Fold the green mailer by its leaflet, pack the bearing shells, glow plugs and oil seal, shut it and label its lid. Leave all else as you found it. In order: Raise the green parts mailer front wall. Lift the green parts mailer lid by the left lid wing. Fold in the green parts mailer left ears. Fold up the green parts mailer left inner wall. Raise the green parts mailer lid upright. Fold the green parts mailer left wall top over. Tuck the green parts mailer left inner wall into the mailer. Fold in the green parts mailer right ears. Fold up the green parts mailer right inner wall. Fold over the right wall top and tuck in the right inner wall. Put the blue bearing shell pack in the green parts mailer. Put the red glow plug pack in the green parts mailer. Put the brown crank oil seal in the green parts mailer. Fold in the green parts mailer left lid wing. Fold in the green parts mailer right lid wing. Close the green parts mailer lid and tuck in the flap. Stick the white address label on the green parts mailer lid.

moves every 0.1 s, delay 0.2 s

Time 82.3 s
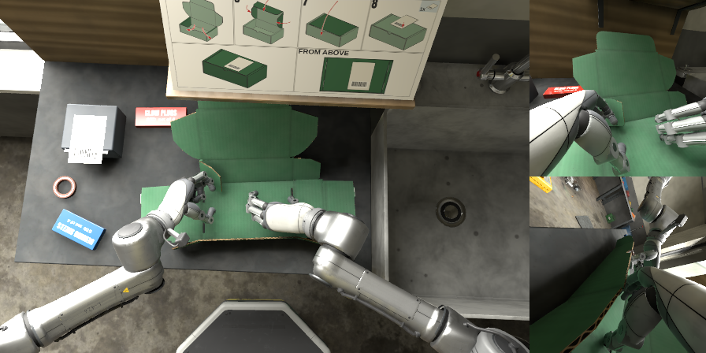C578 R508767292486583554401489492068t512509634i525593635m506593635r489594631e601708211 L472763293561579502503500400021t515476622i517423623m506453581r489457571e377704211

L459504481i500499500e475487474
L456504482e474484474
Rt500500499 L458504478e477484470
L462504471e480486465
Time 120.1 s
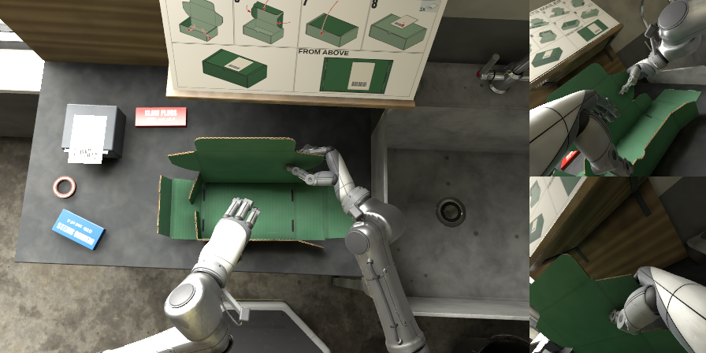C578 R516739310406529517517499598000t517541633i525554635m504554634r489554631e577725190 L489739273514595527461531413080t511497634i525401635m506401636r489400631e402722195

Rt500536481 L463493494505517497500e438459496
Rt500536481 L463493494505517497500e442454497
Rt500536481 L464494496505517496500e448452498
Rt499536481 L466495498505518496500
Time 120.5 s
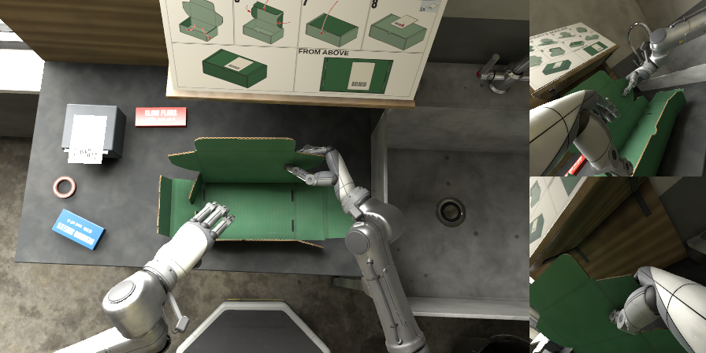C578 R516739310406529517517499598000t517541633i525554635m504554634r489554631e577725190 L474736271526592530442539429080t511497634i525401635m506401636r489400631e375708192

Rt499536481 L469497502504518496500
Rt499536481 L472499508503518495500
Rt499536481 L474501513502517495500
Rt499536481 L476503516502517495500
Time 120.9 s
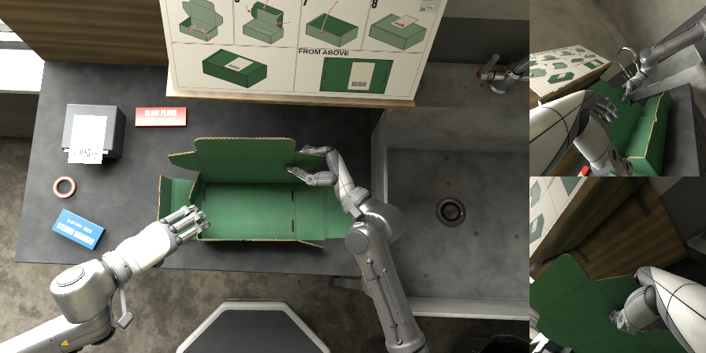C578 R516739310406530517517499598000t517541633i525554635m504554634r489554631e577725190 L461734271538588528429547449080t511497634i525401635m506401636r489400631e356688193

Rt499536482 L478503518501518496500
Rt499536482 L478503519501518496500e499468542
Rt499536481 L478503519501518496500
Rt499536481 L478504518501518496500
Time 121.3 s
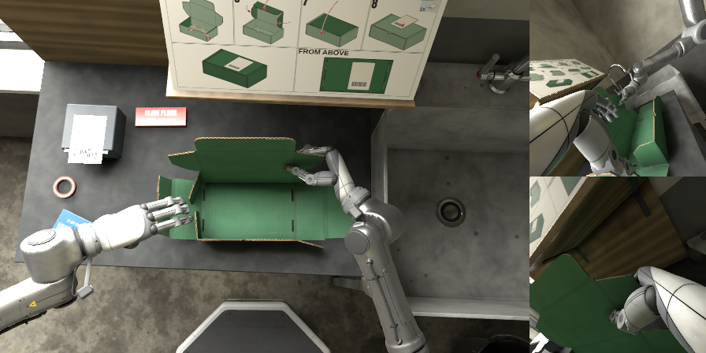C578 R516739310406530517518499598000t517541633i525554635m504554634r489554631e577725190 L451735277551584519421554470080t511497634i525401635m506401636r489400631e349671207

Rt498536481 L479503519501518496500
Rt498536481 L480504519500518496500
Rt498536481i493473484 L484503515500515497500
Rt498536481 L492501508500508499500
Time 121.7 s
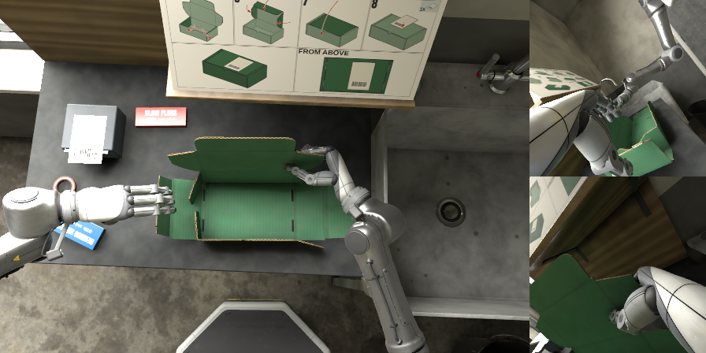C578 R516739310406530517518499598000t517541633i525554635m504554634r489554631e577725190 L442736285560580507420560492080t511497634i525401635m506401636r489400631e353664221

Rt498536481
Rt498536481
Rt498536481
Rt498536481
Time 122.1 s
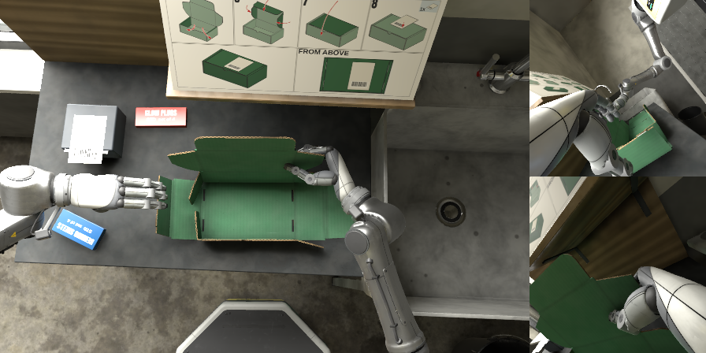C578 R516739310406530517518499598000t517541633i525554635m504554634r489554631e577725190 L439737288562579500421562500080t511497634i525401635m506401636r489400631e357664228

Rt498536481
Rt497536481 L502499500
Rt497536481 L502499500
Rt497536481
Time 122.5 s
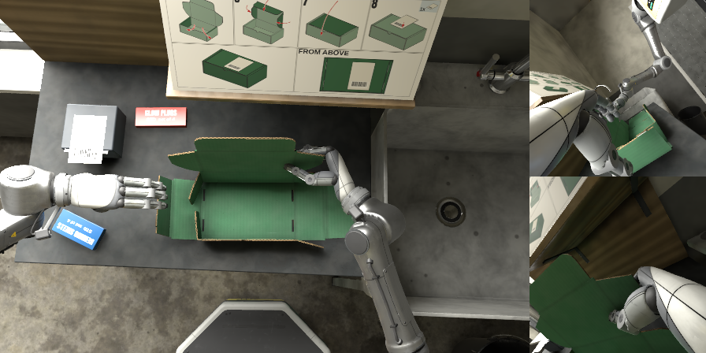C578 R516739310406530517518499598000t517541633i525554635m504554634r489554631e577725190 L439737288561579500421561500080t511497634i525401635m506401636r489400631e357664229

Rt497536481
Rt497536481
Rt497536481 L501500499
Rt497536481 L507508499
Rt497536481 L513518499
Rt496536481 L519527499
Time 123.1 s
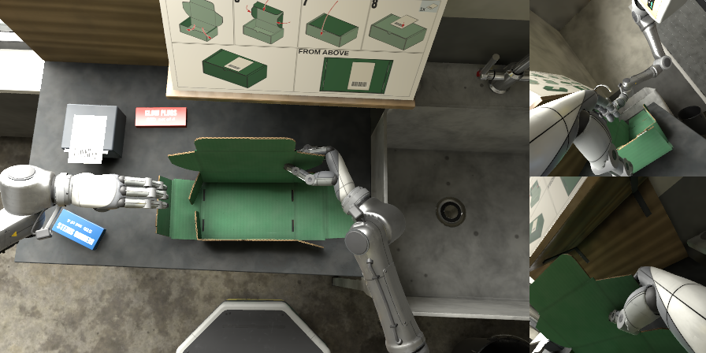C578 R516739310406530517517499598000t517541633i525554635m504554634r489554631e577725190 L440737288561579500421561500080t511497634i525401635m506401636r489400631e357664229

Rt496536481 L521530499
Rt496536482 L520529499
Rt496536482 L518524499
Rt496536482 L516517499
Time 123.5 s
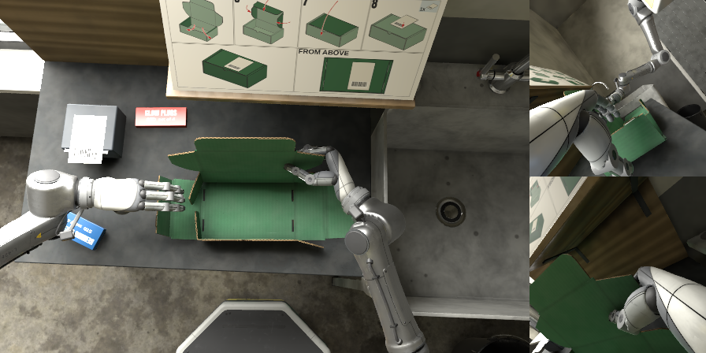C578 R516739310406530517518499598000t517541633i525554635m504554634r489554631e577725190 L448749288562579500421562500080t511497634i525401635m506401636r489400631e363673231

Rt496536481 L514509499
Rt496536481i493472484 L515494499500500503500
Rt496536481 L518479499500500505500
Rt496536481 L521472500501500499500
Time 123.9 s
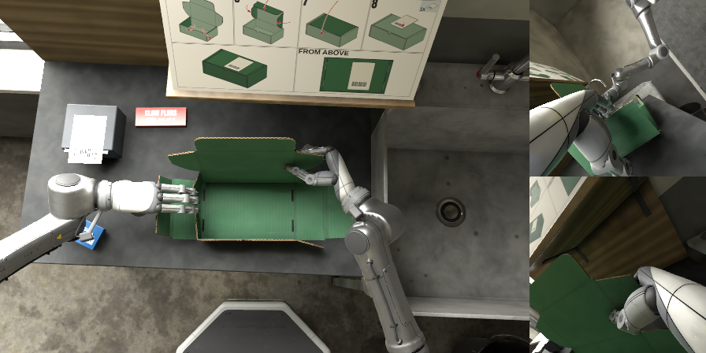C578 R516739310406530517518499598000t517541633i525554635m504554634r489554631e577725190 L454755288561579500421561500080t511497634i525401635m506401636r489400631e369680233

Rt496536481 L522473499501500491500
Rt496536481 L521479499500500485500
Rt496536481 L520484500500500483500
Rt495536481r500498499 L513490500500500488500
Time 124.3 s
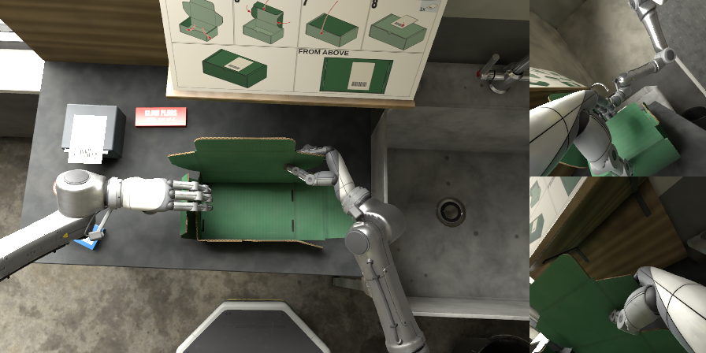C578 R516739310406529517517499598000t517541633i525554635m504554634r489554631e577725190 L463745288565576500424565500081t511498634i525401635m506401636r489400631e368677234

Rt495536481i493472483 Lt500497501
Rt495536481 L502499499
Rt495536481
Rt495536481 Lt501497500
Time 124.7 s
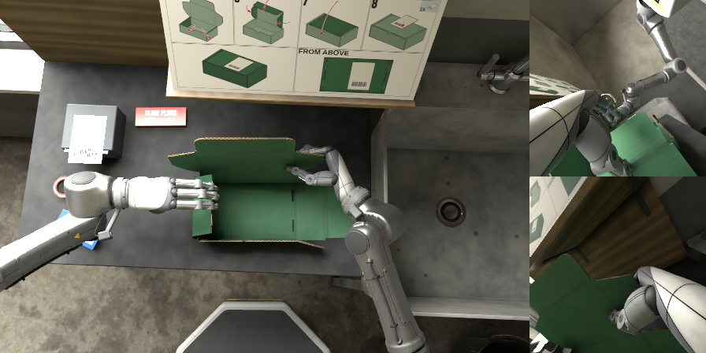C578 R516739310406530517517499598000t517541633i525553635m504554634r489554631e577725190 L467741288575566500434575500082t510499634i525401635m506401636r489400631e371682232

Rt495536481 Lt501497500
Rt495536481
Rt495536481 L501499498
Rt495536481
Rt495536481
Rt495536481
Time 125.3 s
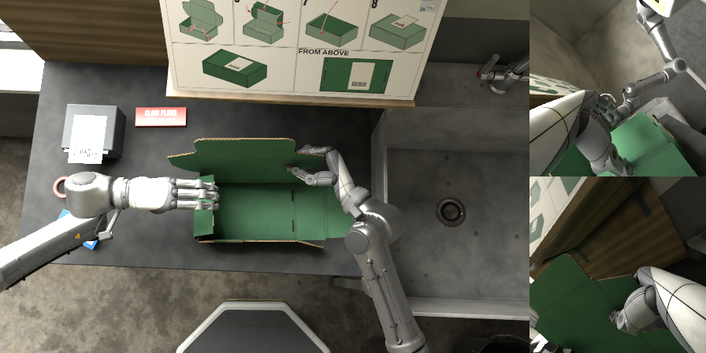C578 R516739310406530517517499598000t517541633i525553635m504553634r489554631e577725190 L467741288575566500434575500080t511497634i525401635m506401636r489400631e371682232

Rt495536481 Lt500497500
Rt495536481 L500500498501499499500t500499500i500503500m500502500r500503500
Rt495536481 L499501497t500494501i500504501r500506500
Rt495536481 L498501496500499499500t500492501i500505501m500502500r500506500
Rt494536481 L498501497500499499500t500492500i500504500m500502500r500504500
Rt494536481 L499502499t500494500
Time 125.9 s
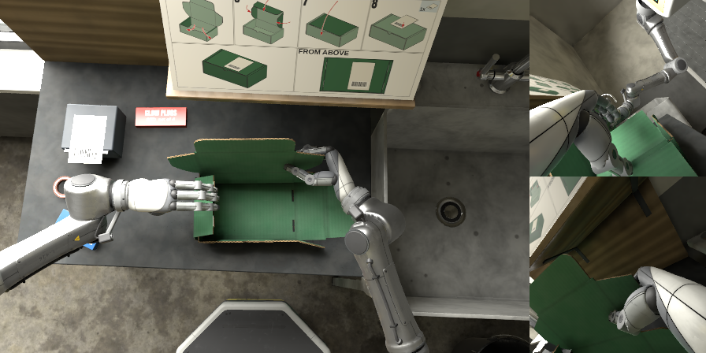C578 R516739310406530517517499598000t517540633i525553635m504553634r489554631e577725190 L467741287576565501435576500077t511496634i525403635m506402636r489403631e370683231

Rt494536481 L499502500t500495500i500502500m500502500r500502500
Rt494536481 L499502499t500493500i500504500m500504500r500504500
Rt495536481 L499502499t500492499i500505500m500505499r500504500
Rt495536481 L499502499t500491499i500506500m500505500r500504500
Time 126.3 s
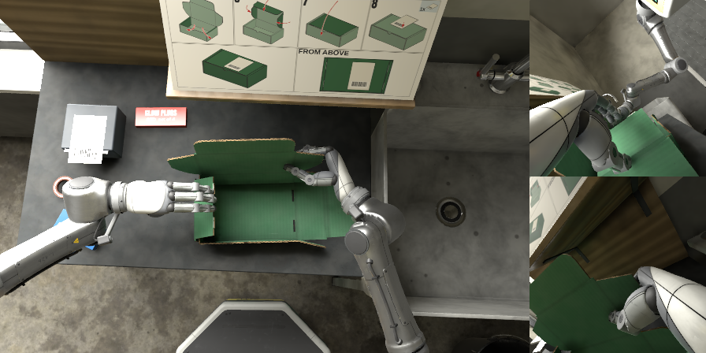C578 R516739310406530517517499598000t517540633i525553635m504553634r489554631e577725190 L466742287576565502435576499067t512489634i525407636m506404636r489407631e370684230

Rt495536481 L499502499t500489498i500507499m500506499r500504500
Rt495536481 L499502499t500488499i500508499m500507500r500506500
Rt495536481 L499502499t500488498i500509499m500508499
Rt495536481 L499501499t500491499i500507500m500507500r500507500
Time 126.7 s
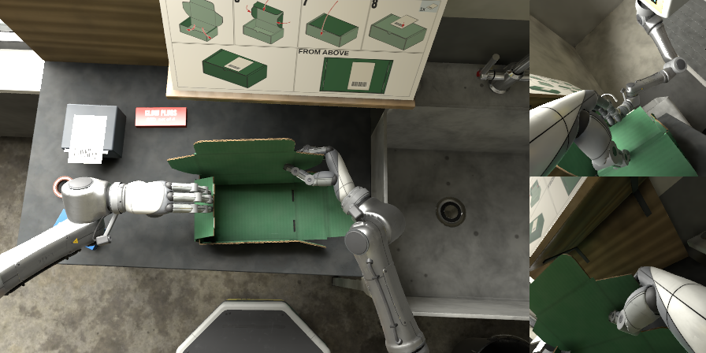C578 R516739310406530517517499598000t517540633i525553635m504553634r489554631e577725190 L465744287576565502435576499052t513481634i525414636m506411635r489412631e370684230

Rt495536481 Lt499507501i500498501m500502501r500501500
Rt495536481 Lt498510502
Rt495536481 Lt498512501
Rt495536481 Lt499508501
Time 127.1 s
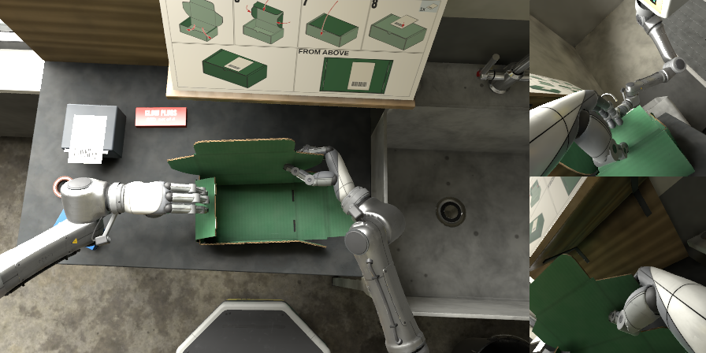C578 R516739310406530517517499598000t517540633i525553635m504553634r489554631e577725190 L464744287576565501435576499036t515473633i525422635m506419635r489419631e370684230

Rt495536481i493472483 Lt499505500
Rt495536481 Lt500502500
Rt495536481 Lt501497500
Rt495536481 Lt501496500
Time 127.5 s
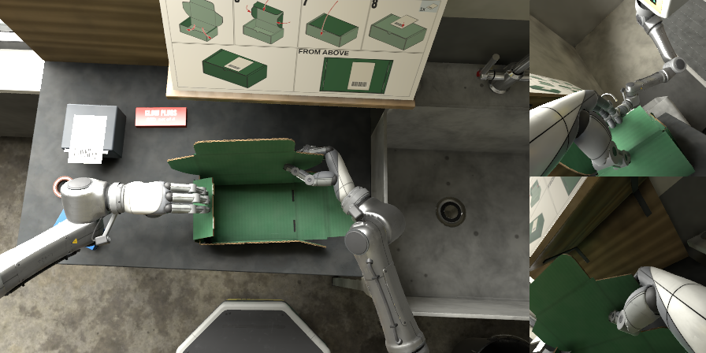C578 R516739310406530517517499598000t517540633i525553635m504553634r489554631e577725190 L464744287576565502435576499051t513485635i525418636m506418636r489417631e370684230

Rt495536482 L504499499500500503500t500495499i500503499m500501499r500503500
Rt495536482 L509500499500500508500t501492499i500505499m500503499r500506500
Rt495536481r500499500 L511500500499500512500t500493499r500506500
Rt495536481 L509500500499500514500t500495500r500505500
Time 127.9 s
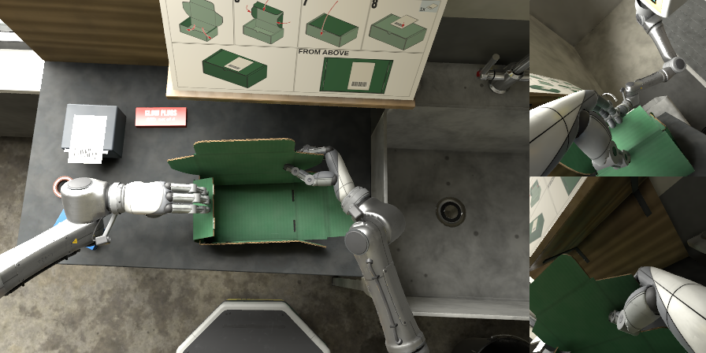C578 R516739310406530517517499598000t517540633i524553635m504553634r489554631e577725190 L465744287575566502434575499049t513484634i525419636m506418635r489418631e370684230

Rt495536481r500498500 L507502500500500515500t500497500m500502500r500504500
Rt495536481 L506504499500500515500
Rt495536481r500497499 L506505499500500514500t500499500
R500503499t495536481 L505506499500500514500t499500500
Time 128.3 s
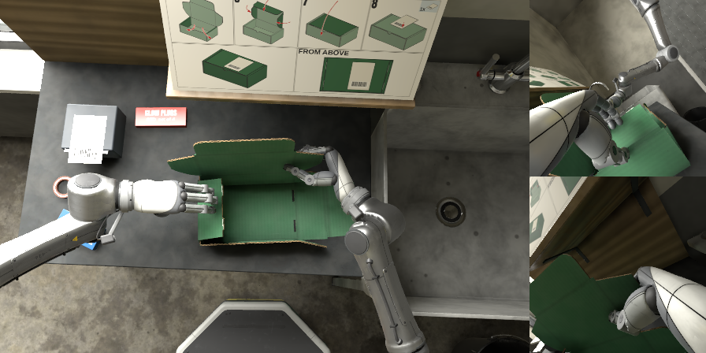C578 R516739310406530517517499598000t517540633i524553635m504553634r489554631e577725190 L468746287561579501421561499041t514479634i525423635m506421635r489425631e369677235

Rt495536481r500497499 L506507499499500514500
Rt495536481 L506507500499500514500t500501500
R500503497501500500500t495536481i493472482 L505507500500501515500
R501503492502500500500t495536481m501491495r500497499 L505508500500501515500
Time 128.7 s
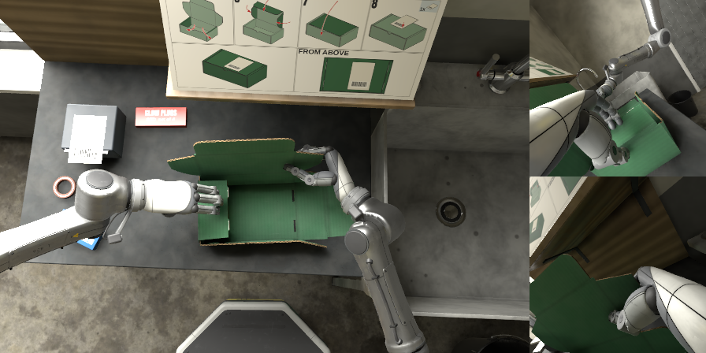C578 R516739310406530517517499598000t517540633i524553635m504553634r488554631e577725190 L469749286543590501410543498041t514479634i525423635m506422635r489426631e370669241

R501502487503500500500t495536481 L505508499499500515500i500499501m500499501
R501502486503500500500t495536482r500496498 L504507499499500516500t500499500r500498500
R501503488502500500500t495536482i493472483 L503508499500500515500t500498500r500497500
Rt495536482r501495498 L501510500500500511500t501491499i500503499m500501500r499500500
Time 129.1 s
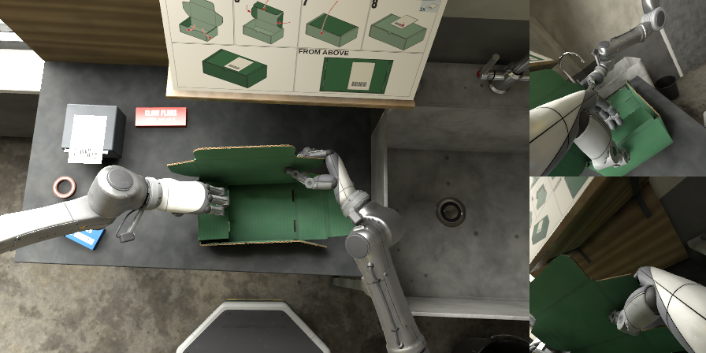C578 R516739308406529518518496598000t517540633i524553635m504554634r488554632e577725187 L470753287522597501403522498042t513481634i525423635m506422635r489426631e376660252

Rt495536481 L499511499499500507500t501491499
R500503498t495536482 L497510499t500492499i500504499m500503499r500503500
Rt495536482r500494497 L497510499500500501500t500493499i500504499
Rt495536482 L498510499t500494499i500504500m500503500r500502500
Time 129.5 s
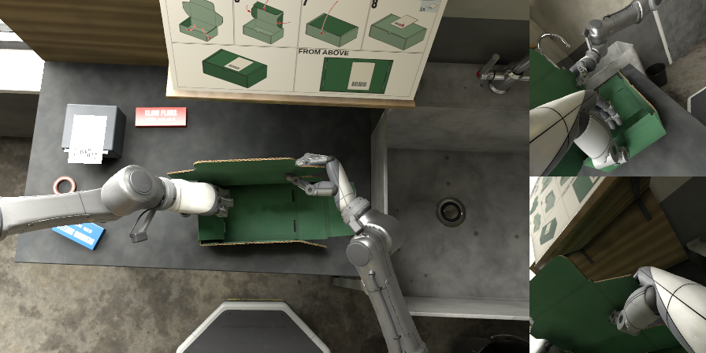C578 R516739305406528519518494598000t517540633i524552635m504554634r489555632e578725185 L469757287506600500400506498038t514477634i525424635m506422635r488425631e384652260

Rt495536482 L498509499t499494499i500504500r500502500
Rt495536482 L498506500t499493499i500504500m500503500
Rt495536482 L497504500t499492499i499506499m500503499r500502500
Rt495536482 L497504500t499491498i499507498m500503499r500503500
